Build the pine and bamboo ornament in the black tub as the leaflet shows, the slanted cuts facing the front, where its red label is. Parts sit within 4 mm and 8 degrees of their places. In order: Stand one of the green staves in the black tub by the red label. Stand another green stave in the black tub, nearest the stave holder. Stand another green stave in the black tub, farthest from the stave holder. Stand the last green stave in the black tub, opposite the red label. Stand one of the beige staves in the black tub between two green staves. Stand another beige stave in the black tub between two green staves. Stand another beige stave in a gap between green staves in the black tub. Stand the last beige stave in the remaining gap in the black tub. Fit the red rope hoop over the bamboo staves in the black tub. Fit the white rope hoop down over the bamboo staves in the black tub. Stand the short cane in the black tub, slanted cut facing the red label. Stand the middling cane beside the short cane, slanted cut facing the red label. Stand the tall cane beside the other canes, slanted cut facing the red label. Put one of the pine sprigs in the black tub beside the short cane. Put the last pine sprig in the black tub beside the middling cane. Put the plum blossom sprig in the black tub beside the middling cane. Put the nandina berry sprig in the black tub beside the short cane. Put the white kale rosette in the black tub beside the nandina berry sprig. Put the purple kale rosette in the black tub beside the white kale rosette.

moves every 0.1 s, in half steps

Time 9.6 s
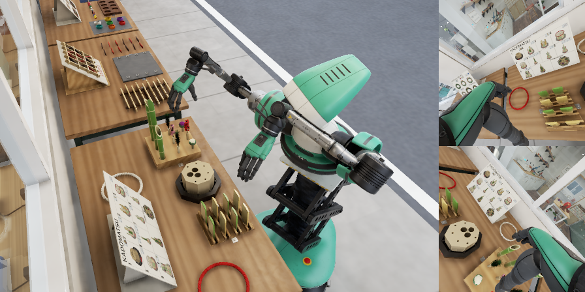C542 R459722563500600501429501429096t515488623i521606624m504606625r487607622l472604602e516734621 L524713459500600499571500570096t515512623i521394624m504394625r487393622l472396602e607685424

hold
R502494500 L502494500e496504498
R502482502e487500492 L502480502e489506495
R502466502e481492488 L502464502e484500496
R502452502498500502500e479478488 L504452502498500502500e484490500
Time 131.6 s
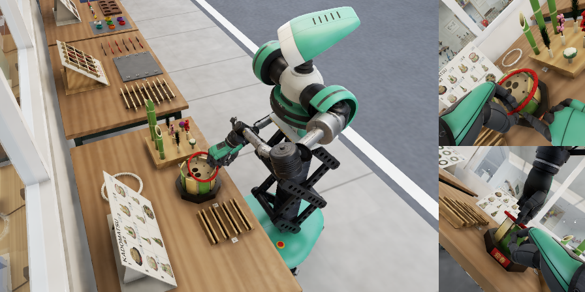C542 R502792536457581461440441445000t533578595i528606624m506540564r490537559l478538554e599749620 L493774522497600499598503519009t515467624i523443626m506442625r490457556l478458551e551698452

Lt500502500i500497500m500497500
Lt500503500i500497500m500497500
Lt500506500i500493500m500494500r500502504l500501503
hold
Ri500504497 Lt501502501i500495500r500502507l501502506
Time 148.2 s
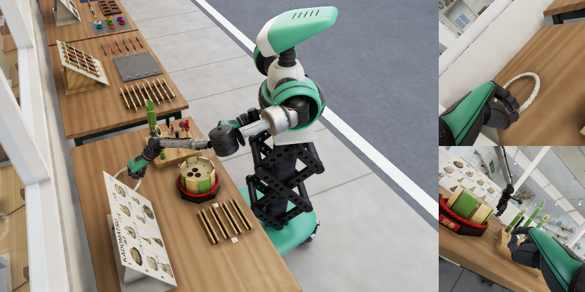C542 R495789578445581479424441471000t533578595i529610621m506540564r490537559l478538554e600746653 L406789518500600499599500516004t515464625i524445626m506445625r490457557l479459551e500707487

L500534498500500502500t501492497i499504498m500503498l500499500
L500534500t501494498m500502499r500500501l500500501
L500532502t500495498i499503499m500502499r500501502
L500532500t500496499m500502500r500501501
L500532500t499503502i500500501m501499502r500502508l501502508
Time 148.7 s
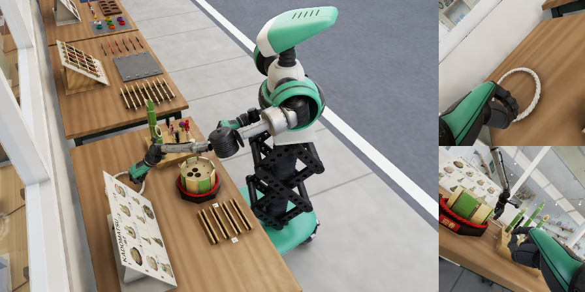C542 R495789578445581479424441471000t533578595i529610621m506540564r490537559l478538554e600746653 L406798518500600499599500516000t515458623i523448625m506448624r490458558l478459552e500713491

L502530500t500501502i501502501m500502502r500502508l501502507
L500522500t500499501m500502501
L502516500t501498499i500503499m500502499l500500501
Lt501493498i498504498m500504498r500500499l500500499
Lt501489496i498506497m500507496r500500497l500500497
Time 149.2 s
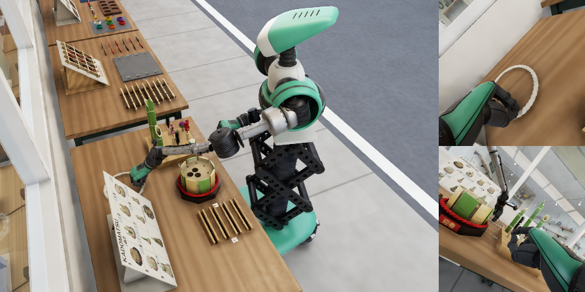C542 R496788578445581479425441471000t533578595i529610621m506540564r490537559l478538554e600746653 L406802518499600500599501516000t515457624i524450625m506449625r490460565l479461559e501715493

Lm499507497l501500497
L498502500m499506497r500500497l501499497
Lr500500497l501499498
L498502500r500500497l500500498
Lm499505497r500500497l500500498
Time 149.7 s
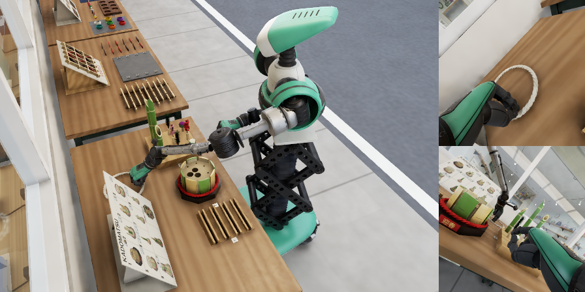C542 R496789578445581479424441471000t533578595i529610621m506540564r490537559l478538554e600746653 L406801519500600499599501516000t515457624i524450625m506450625r490460560l479460554e501715493

Lt502490496r500499497l500500498
Lm500504498r500500498
L502496500t502494497i499502499m500501499
L504484500t501505500i501493501m500492501r500500502l500500502
L506480503t500516501i501485501m500484501r500499505l500501505
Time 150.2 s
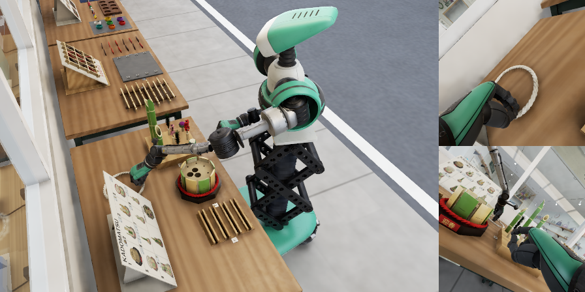C542 R495789578446581479424441471000t533578595i529610621m506540564r490537559l478538554e600746653 L406800519500600499599501516000t515459623i524446625m505445625r490460560l479460554e501714492

L511484505t500519501i501484501m500483501r500500505l500501505
L511492505t500514501i499488500
Lt500506500r500500502l500500502
Lr500500502
L500500500t500499500m501500499l500500501
Lr500500502
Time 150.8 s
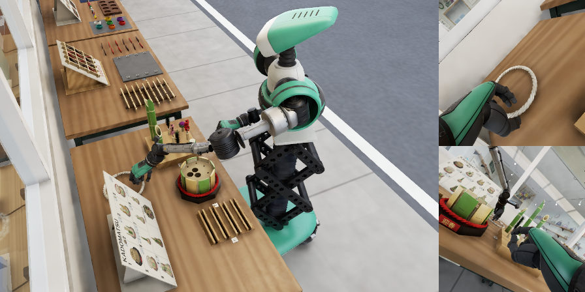C542 R495789578445581479424441471000t533578595i529610621m506540564r490537559l478538554e600746653 L408798519499600499599501516029t515475624i524431626m505431626r490460565l478461559e501713489

hold
hold
L500500500
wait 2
L500502500
L500512502
L500524502
L500528502
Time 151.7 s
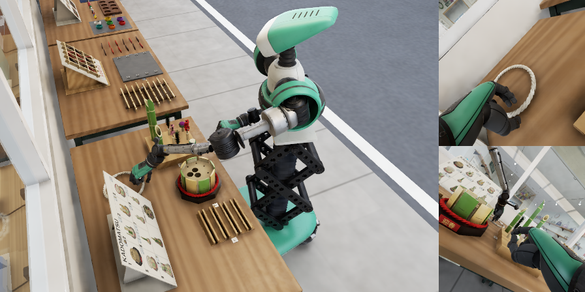C542 R495789578445581479424441471000t533578595i529610621m506540564r490537559l478538554e600746653 L408800520500600499599501516028t515474624i524431626m506431625r490460566l478461559e501714491

L500522500
L500512500
hold
hold
Lt500501500
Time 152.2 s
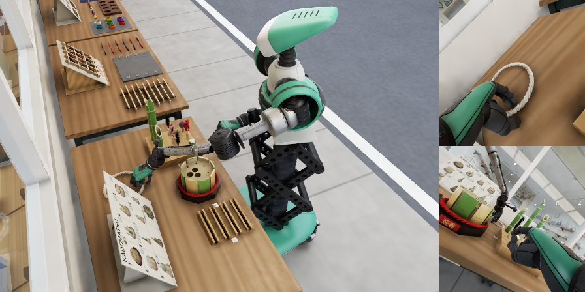C542 R496789578445581479424441471000t533578595i529610621m506540564r490537559l478538554e600746653 L408804520500600499599501516028t515474624i524431626m506431625r490460566l478461559e501716492

L500502500500500498500t500499500i500504499m500502500
Lt500496500i500506499m500504500
Li500505500m500504500
Li500504500m500504500
Lt500496500i500504500m500504500
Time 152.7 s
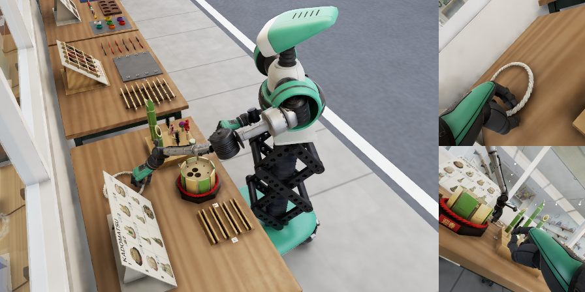C542 R496789578445581479424441471000t533578595i529610621m506540564r490537559l478538554e600746653 L408804520500600500599500516020t515472624i524438625m506436625r490460566l478461559e501716493

Lt500496500i500505500m500504500
Lt500495500i500504500m500504500
Lt500495500i500505500m500504500
Lt500495500i500505500m500505500
Lt500494500i500505500m500505500
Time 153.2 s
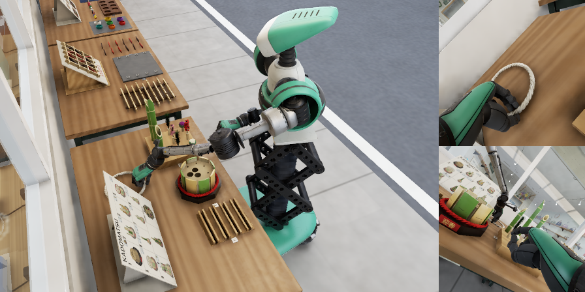C542 R496789578445581479424441471000t533578595i529610621m506540564r490537559l478538554e600746653 L408804520501600500599500516011t515469625i524444626m506443625r490460566l478461559e501716493

Lt500498499i500500499m500502500
Lt501493498i499502499m500501499r500500499
Lt501488496i499504498m500503498r500500497l501499498
Lt501485495i499506498m499504497
Lt501486496m499505498r500500497l501499497
Li498506498r500500497
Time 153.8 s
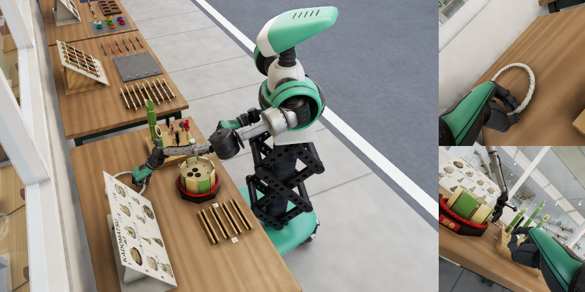C542 R496789578445581479424441471000t533578595i529610621m506540564r490537559l478538554e600746653 L408804520501600500599500516008t515467624i524444625m506443625r491460564l479460557e501716493

Lt501488497m500505498l500500498
Lr499500497l500500498
hold
L500500500r500500497l500499498
L500488500
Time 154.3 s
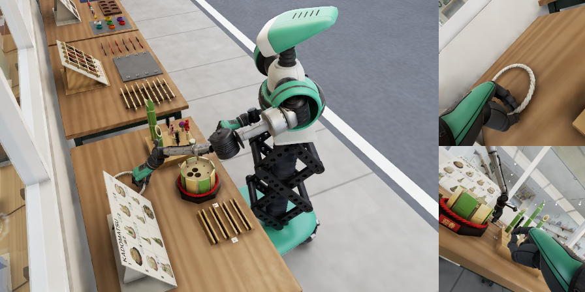C542 R496789578445581479424441471000t533578595i529610621m506540564r490537559l478538554e600746653 L408804520501600500599500516008t515466625i523444625m506443625r490460559l479460554e501716492

L498470498r500499498l500499498
L498448500
L500434498e499458470
L502430500i499507498r500499499l500499499e499456472
L500434500e501462476
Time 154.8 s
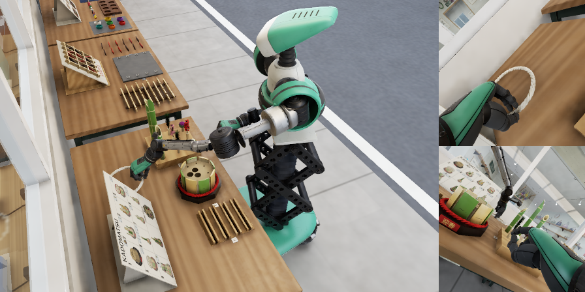C542 R495788578445581479424441471000t533578595i529610621m506540564r490537559l478538554e600746653 L408791520500600499599500516007t515466624i523444626m506443625r490459557l478458552e501709486

L500452500e502474482
L500470500r499499499
L500486498
hold
hold
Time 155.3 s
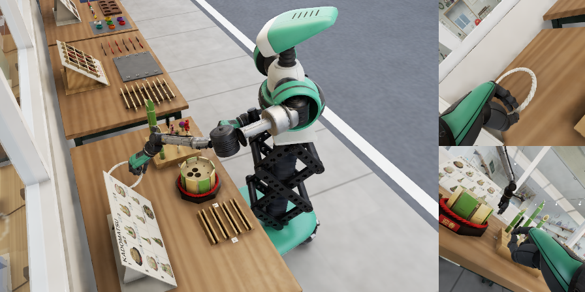C542 R495789578445581479424441471000t533578595i529610621m506540564r490537559l478538554e600746653 L408784520500600500599500516007t514466624i524444626m506443625r490458556l478458551e501705484

hold
hold
hold
hold
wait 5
L520488502
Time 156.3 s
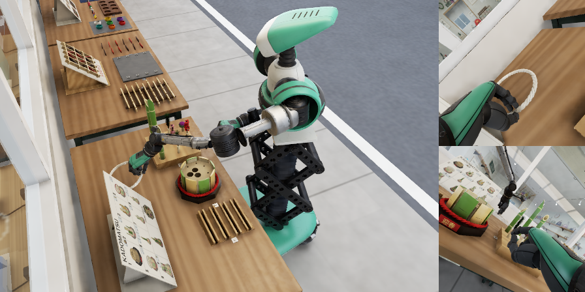C542 R495789578445581479424441471000t533578595i529610621m506540564r490537559l478538554e600746653 L408784520500600500599500516007t514465624i524444626m506443625r489458556l478458551e501705484

L543478507
L569462512502498496500
L587454516503498494500
L599446517503498494500e535462440
L605446516501498494500e539462442
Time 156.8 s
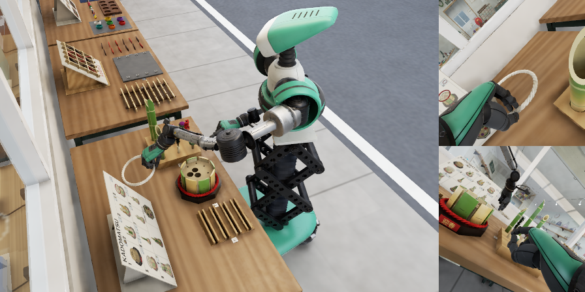C542 R495789578445581478424441471000t533578595i529610621m506540564r490537559l478538554e600746653 L425775523502600501599498517006t514465624i524445626m506443625r489458556l478458551e508698470

L606446510501498492500e538466450
L606448504503500492500e546472447
L605448494503500492500e550474449
L606450486501498492500e556478448
L599456479501498492500e560484450
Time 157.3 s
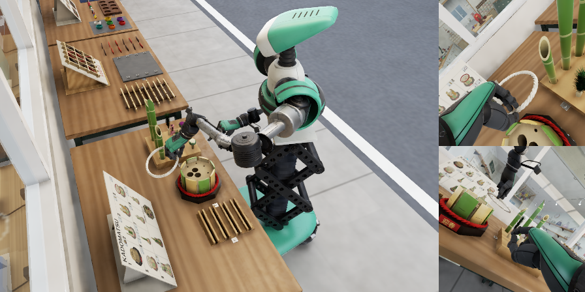C542 R495789578446581478424441471000t533578595i529610621m506540564r490537559l478538554e600746653 L452761523506600503598493518006t514465624i524445626m506443625r489458556l478458551e520691457

L585462477e557486458
L560472483501500494500
L540482488t501491497m499506497r500499500
L519490494500500496500
hold
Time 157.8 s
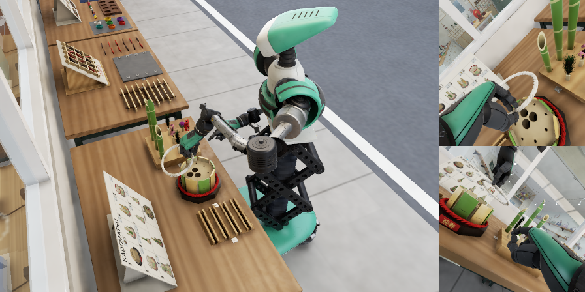C542 R495789578445581478424441471000t533578595i529610621m506540564r490537559l478538554e600747653 L467755519509599504598490519006t514465624i524445626m506443625r490457556l478458551e530689450

hold
hold
L500500502
L497500506 B499500502
L495500509500502500500 B499501505
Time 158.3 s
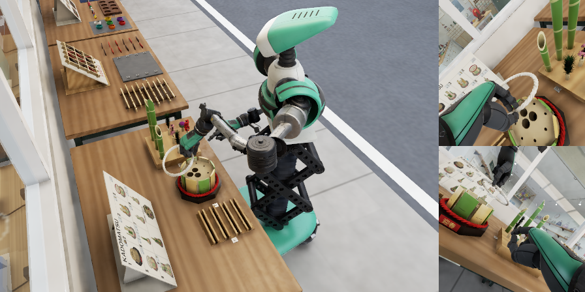C542 R496789577446581478425441470000t533578595i529610621m506540564r490537559l478538554e600746653 L466755520510599503598489519006t514465624i523445626m506444625r490457556l478458551e530689450

L492500513500504500500 B498502507
L488498519 B498502509
L485500522500504500500 B497503512
L483498528500506500500 B497503515
L480498532502508502500 B496504516
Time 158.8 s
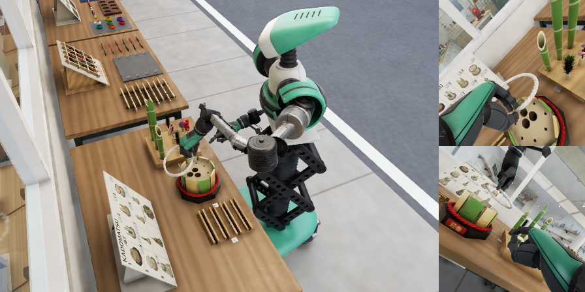C542 R497789573447581476426441467000t533578595i529610621m506540564r490537559l478538554e598747653 L466755520510599503598489519005t514464624i523445626m506444625r490457556l478458551e530689450

L480498534502508502500 B495504518
L478500538500508500500 B495504520
L475500539500508500500 B495504521
L473498545500508500500e462494530 B494505522
L472498547500510502500e462492532 B494505523
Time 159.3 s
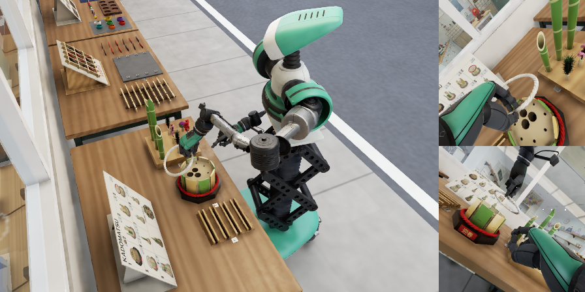C542 R499789565448581472428441462000t533578595i529610621m506540564r490537559l478538554e595746652 L466755520511599504598489519005t514464624i523445626m506444625r490457556l478458551e533689452

L475498545500510502500 B494505524
L472500547500510500500 B494506525
L470498549500510500500 B493506525
L471498547502510502500 B494505525
L472500547502510502500 B494505525
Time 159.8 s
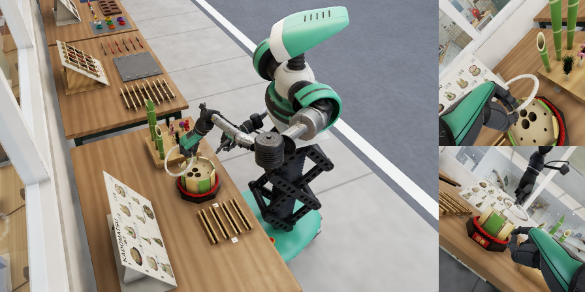C542 R503789557451581468432441456000t533578595i529610621m506540564r490537559l478538554e591746652 L466755520510599504598489518005t514464624i523445626m506444625r490457556l478458551e536689455

L472500547500510500500 B494505525
L473500545500510500500t501492498i499507497e466496536 B494505523
L475498543500508502500 B494505522
L475498541500508502500 B495505521
L478498538500508500500 B495505520
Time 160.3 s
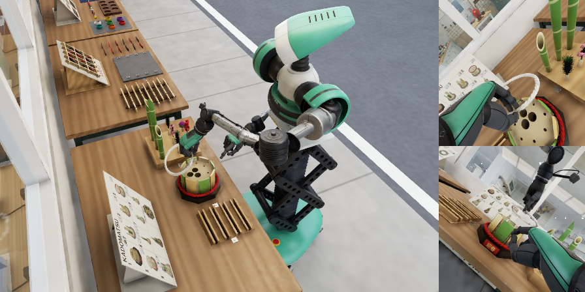C542 R508788549454581464436441450000t533578595i529610621m506540564r490537559l478538554e587746651 L466755520510599503598490518005t514465624i524446625m505444625r490457556l478458551e540689458

L480498534500506500500 B495504518
L482500530500506502500 B496503516
L485500526500506502500 B497503514
L485500522 B497503512
L488500517502504500500 B497502510
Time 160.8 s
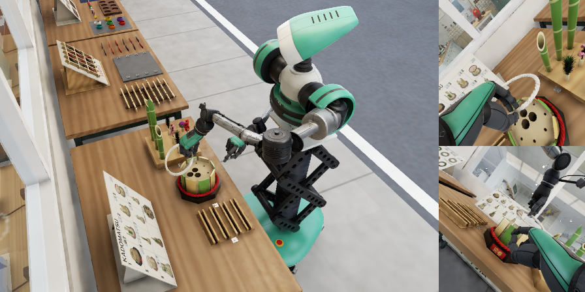C542 R511789544456581462439441447000t533578595i529610621m506540564r490537559l478538554e585746650 L466755520510599503598490519005t514465624i524446625m505444625r490457556l478458551e543690460

L493498511 B498501507
L495498509 B499501504
hold
hold
hold
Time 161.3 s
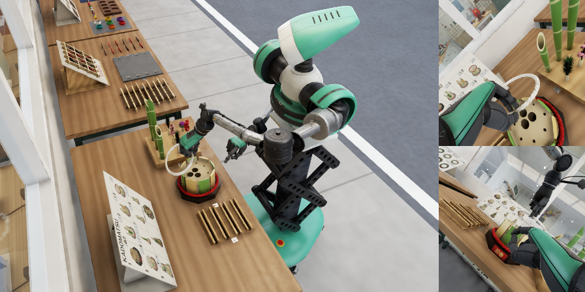C542 R512789543456581461439441446000t533578595i529610621m506540564r490537559l478538554e584746650 L466755520510599504598490519005t514465624i524446625m505444625r490457556l478458551e544691461

hold
R499502494 L516500502
R497506488 L536500502
R494510481502498500500 L558500503
R490510479 L574500504
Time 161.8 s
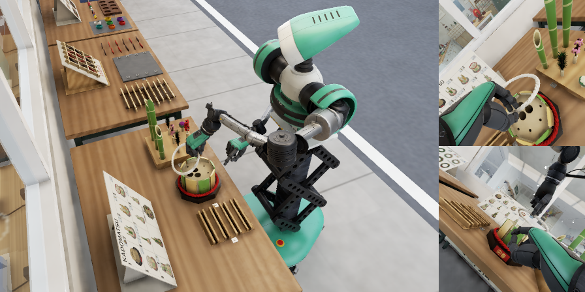C542 R511790541456581461439442446000t533578595i529610621m506540564r490537559l478538554e582748648 L473755520509599504598490519005t514465624i524446625m505444625r490457556l478458551e547690458

R482510480500498500500 L586502508e529492471
R479508486 L588506508498500498500
R479506492 L574516506
R483504494 L552530504
R486504496 L526532503
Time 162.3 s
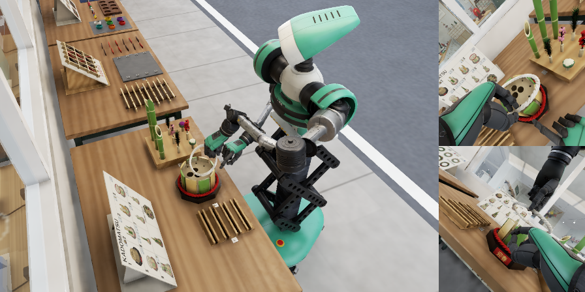C542 R506792537457581461440442445000t533578595i529610621m506540564r490537559l478538554e577752645 L492759522510599504598490519005t514465624i524446625m505444625r490457556l478458551e553691452

R490502499 L508526501
R494500499 L500514500
L500504500
hold
hold
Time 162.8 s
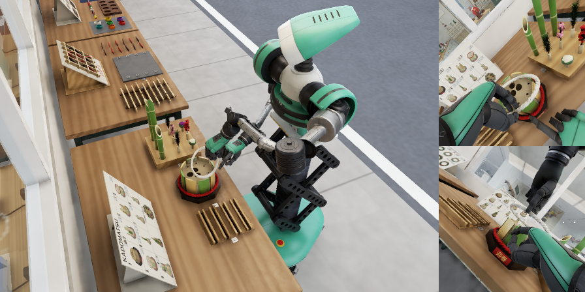C542 R505792537457581461440442445000t533578595i529610621m506540564r490537559l478538554e575753645 L493762522510599503598489519005t514465624i524446625m505444625r490457556l478458551e553693452

hold
hold
hold
R496500500 L502512502497496510500
R494500499 L502526502494492519500
R492500499 L504534502494492521500e491518509
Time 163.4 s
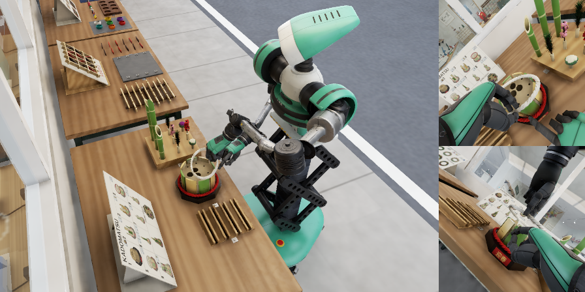C542 R504792537457581461440442445000t533578595i529610621m506540564r490537559l478538554e575753645 L493765522502600501597498523005t514465624i524446625m505444625r490457556l478458551e553694452

R492500499 L504532502494494519500
R492500499 L502530502
R494500499 L502530500498498504500
R494500499 L500526500
R494500499502498500500 L500520500
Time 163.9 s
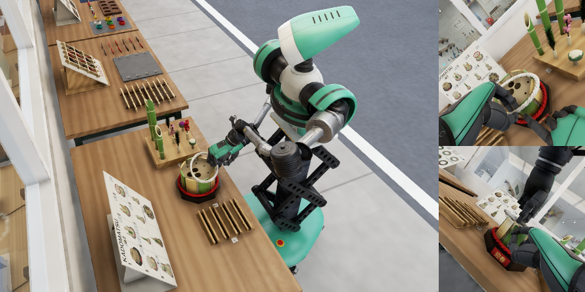C542 R502793537457581461440442445000t533578595i529610621m506540564r490537559l478538554e573754645 L493773522495600499597505525004t514465624i524446625m505444625r490457556l478458551e551699454

L500512500
R498498500500500500500
R500498500
hold
Lt501494498i499504498m500504498
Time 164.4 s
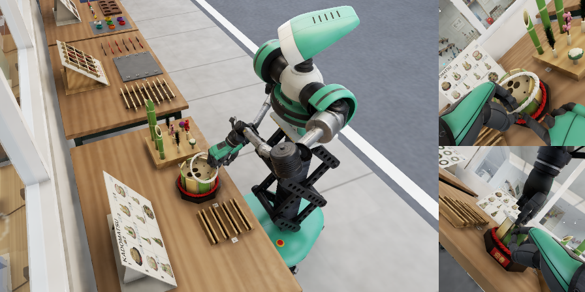C542 R502793537457581461440442445000t533578595i529610621m506540564r490537559l478538554e571754646 L493774522495600499597505525004t514465624i524446625m505444624r490457556l478458551e551700454

Lt500498499i500501499m500501499
Lt500501500i500499500m500499500
Lt500501500i500499500m500498500
Lt500502500i500498500m500498500
Lt500502500i500498500m500498500
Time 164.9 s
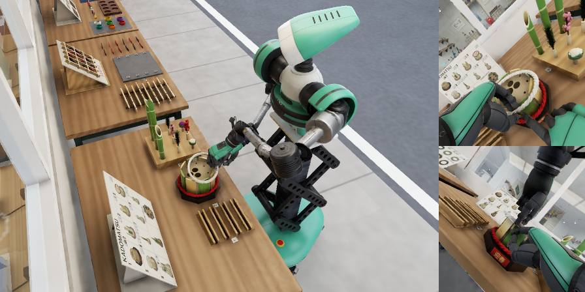C542 R502793537457581461440442445000t533578595i529610621m506540564r490537559l478538554e571754646 L493774522495600498597505525009t514467624i524445625m506442624r490457556l478458551e551700454

Lt500505500i500493500m500494500r500501501l500501501
Lt501506500i500491500m500493500r500500503l500500503
Lt501504500i500492501m500494501r500501504l500501504
Ll501502506
Lr500503504l501503504
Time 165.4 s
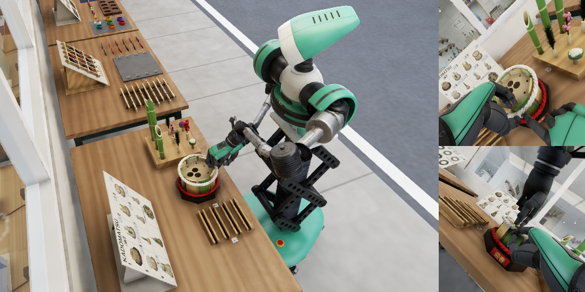C542 R502793537457581461440442445000t533578595i529610621m506540564r490537559l478538554e571754646 L493774522495600498597505525023t515473624i524434626m506434625r490459561l478460557e551700454

Lm501499500r500502504l500500502
Ll500500502
Lr500500502
Lr500500502
R500500500
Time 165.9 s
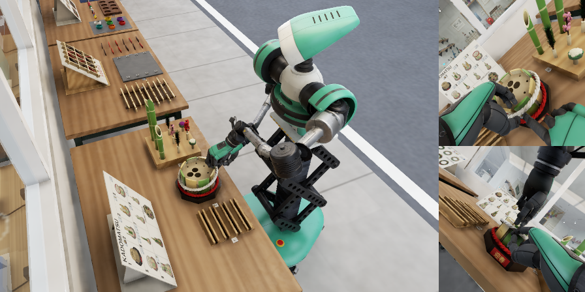C542 R502793537457581461440442445000t533578595i529609621m506540564r490537559l478538554e571754646 L493774522495600498597505525024t515473624i524434626m507434625r490460565l478460559e551700454

hold
Ri499501500
hold
hold
R500514500e513502489 L500494500
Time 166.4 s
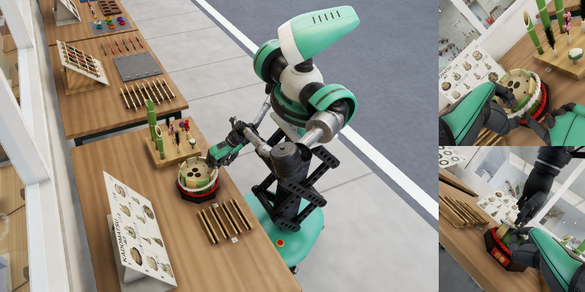C542 R502793537457581461440442445000t533578595i529610622m506540564r490537559l478538554e571754646 L493774522495600498597505525024t515473624i524434626m507434625r490460566l478460559e551700454

R500528500e522504484 L500488500
R502534500e524506481 L500480500
R502532500e520504482 L500478500
R502526500e520504482 L500474500
R502522502 L500470500
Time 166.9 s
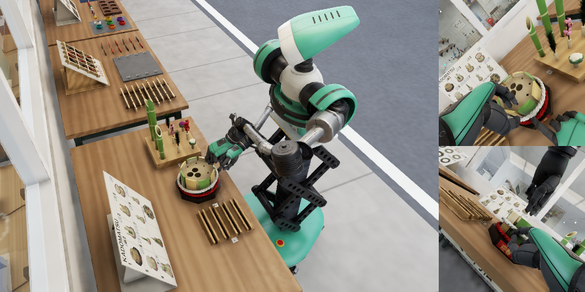C542 R502801537457581461440442445000t533578595i528610622m506540564r490537559l478538554e577755641 L493768522495600498597505525024t515473624i524434626m507434625r490460566l478460559e552697453

R508518503 L500472500
R512510503 L500476500
R516504504i501500500 L500482500
R516502504 L502486500e500486500
R517500506 L500490500
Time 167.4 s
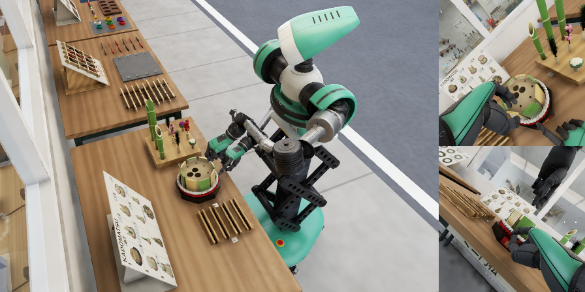C542 R505803538457581461440442445000t533578595i529610622m506540564r490537559l478538554e582754639 L493763522495600498597505525024t515473624i524434626m507434625r490460566l478460559e552695453

R515500506 L500492500
R512500503
L500496500
hold
hold
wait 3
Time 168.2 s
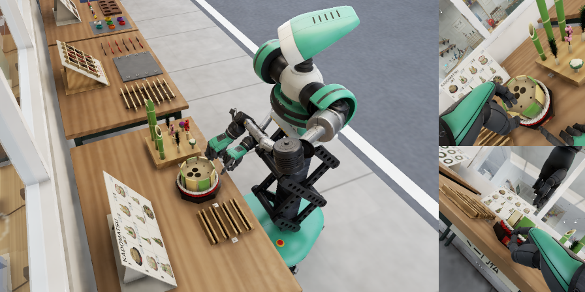C542 R507803538457581461440442445000t533578595i529610622m506540564r490537559l478538554e586752638 L493762522495600498597505525024t515473624i524434626m507434625r490460566l478460559e552694453

R506482501
R512462501
R518446504
R520440504e488484535
R516450504e493488525
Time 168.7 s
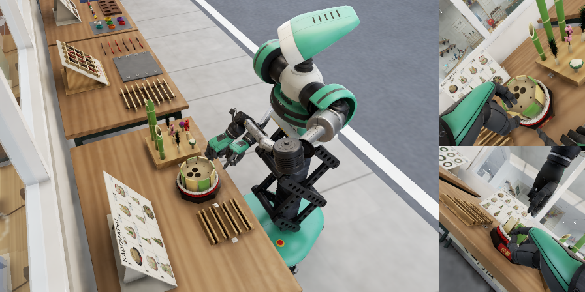C542 R511793539457581461440442445000t533578595i529610622m506540564r490537559l478538554e583750645 L493762522495600498597505525024t515473624i524434626m507434625r490460566l478460559e552694453

R510466501e496492516
Re497496508
R502494500
hold
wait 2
Rt500493507i499499500m500499504
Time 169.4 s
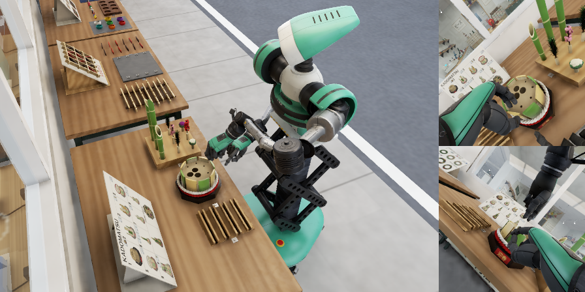C542 R512789539457581461440442445000t533578595i529610622m506540564r490537559l478538554e582749647 L493762522495600498597505525024t515473624i524434626m507434625r490460566l478460559e552694453

Rt497472523i497498502m500500523r500501501l500500501
Rt490439531i496497502m500526552r500501503l501500502
Rt485426520i496496502m500559553r500502506l501501503
Rt486440505m501557533l501500502
Rt491466497m501541508
